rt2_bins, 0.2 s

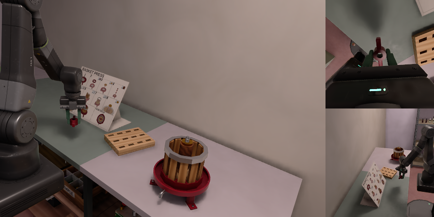R 360 95 118, 0 0 -100, 81 -59 0, 35. Base. Camera -235 -815 643, 76 52 -38, 60 -79 11

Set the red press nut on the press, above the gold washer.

0 134 92 140 128 128 143 196 128 128 128
